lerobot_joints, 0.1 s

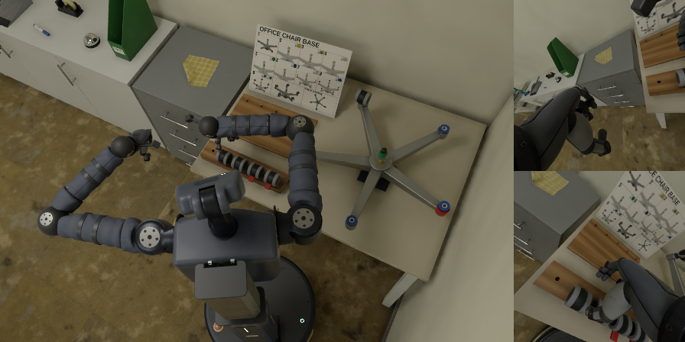R joints 92 7 -91 92 -111 101 -65, 510 40 907, -17 11 -98, 83 -52 -20, 62, tips 15 8 124, 23 85 126, 7 85 126, -10 40 66, -22 39 60. L joints 110 80 -96 129 74 -73 49, 460 310 992, 0 0 -100, -100 4 0, 28, tips 16 -17 107, 16 -77 107, 6 -43 74, -10 -40 66, -21 -39 60. Torso joints 614. Base. Camera -367 -190 2300, 47 7 -88, -5 -99 -11
{"right_j1.pos": 91.6, "right_j2.pos": 7.2, "right_j3.pos": -90.8, "right_j4.pos": 91.8, "right_j5.pos": -111.2, "right_j6.pos": 100.6, "right_j7.pos": -65.2, "right_grip.pos": 64, "right_thumb_x.pos": 15.1, "right_thumb_y.pos": 8.2, "right_thumb_z.pos": 124.1, "right_index_x.pos": 23.5, "right_index_y.pos": 84.8, "right_index_z.pos": 125.6, "right_middle_x.pos": 6.5, "right_middle_y.pos": 85.1, "right_middle_z.pos": 125.7, "right_ring_x.pos": -9.9, "right_ring_y.pos": 39.9, "right_ring_z.pos": 65.8, "right_little_x.pos": -21.6, "right_little_y.pos": 38.6, "right_little_z.pos": 59.6, "left_j1.pos": 109.8, "left_j2.pos": 80.2, "left_j3.pos": -95.8, "left_j4.pos": 128.6, "left_j5.pos": 74.2, "left_j6.pos": -73.3, "left_j7.pos": 48.6, "left_grip.pos": 29, "left_thumb_x.pos": 15.7, "left_thumb_y.pos": -17.3, "left_thumb_z.pos": 106.8, "left_index_x.pos": 16.2, "left_index_y.pos": -76.7, "left_index_z.pos": 107.2, "left_middle_x.pos": 6.1, "left_middle_y.pos": -43.4, "left_middle_z.pos": 74.4, "left_ring_x.pos": -9.7, "left_ring_y.pos": -40.1, "left_ring_z.pos": 65.8, "left_little_x.pos": -21.4, "left_little_y.pos": -38.7, "left_little_z.pos": 59.6, "t1.pos": 613.6, "forward.pos": 0.0, "left.pos": 0.0, "turn_left.pos": 0.0}

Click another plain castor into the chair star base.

{"right_j1.pos": 90.2, "right_j2.pos": 4.7, "right_j3.pos": -91.6, "right_j4.pos": 92.0, "right_j5.pos": -111.9, "right_j6.pos": 100.6, "right_j7.pos": -62.2, "right_grip.pos": 64, "right_thumb_x.pos": 15.2, "right_thumb_y.pos": 7.6, "right_thumb_z.pos": 124.2, "right_index_x.pos": 23.5, "right_index_y.pos": 84.6, "right_index_z.pos": 125.6, "right_middle_x.pos": 6.3, "right_middle_y.pos": 85.5, "right_middle_z.pos": 125.7, "right_ring_x.pos": -9.9, "right_ring_y.pos": 40.0, "right_ring_z.pos": 65.4, "right_little_x.pos": -21.4, "right_little_y.pos": 38.6, "right_little_z.pos": 59.5, "left_j1.pos": 109.8, "left_j2.pos": 80.1, "left_j3.pos": -95.8, "left_j4.pos": 128.6, "left_j5.pos": 74.2, "left_j6.pos": -73.3, "left_j7.pos": 48.7, "left_grip.pos": 29, "left_thumb_x.pos": 14.9, "left_thumb_y.pos": -16.4, "left_thumb_z.pos": 106.8, "left_index_x.pos": 16.3, "left_index_y.pos": -77.0, "left_index_z.pos": 107.6, "left_middle_x.pos": 6.1, "left_middle_y.pos": -43.2, "left_middle_z.pos": 73.7, "left_ring_x.pos": -9.8, "left_ring_y.pos": -40.1, "left_ring_z.pos": 65.9, "left_little_x.pos": -21.2, "left_little_y.pos": -38.7, "left_little_z.pos": 59.7, "t1.pos": 613.6, "forward.pos": -0.1, "left.pos": 0.0, "turn_left.pos": 0.0}
